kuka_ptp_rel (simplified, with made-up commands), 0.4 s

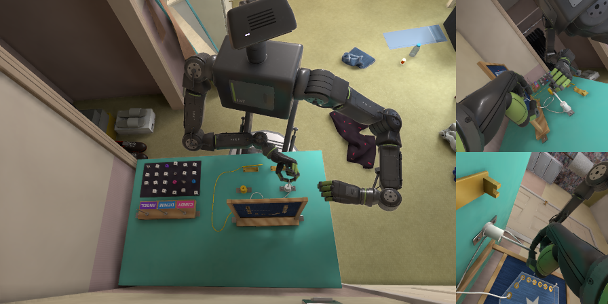R joints 37 8 -105 107 -49 -48 3, 294 205 112, 92 35 -16, -35 93 3, 0, tips 17 38 106, 19 52 108, 7 45 63, -10 43 56, -22 42 51. L joints -13 57 15 94 134 -92 -89, 308 326 176, 4 -64 -77, -4 77 -64, 5, tips 18 -32 106, 18 -62 108, 6 -43 74, -10 -40 66, -21 -39 60. Torso joints 437. Base. Camera 642 204 1206, -35 -25 -91, -30 94 -14

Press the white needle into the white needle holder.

R: PTP_REL {A1 -0.30, A2 0.10, A3 -0.81, A4 -2.10, A5 -2.42, A6 0.78, A7 2.82}
L: GRIP(5.8)
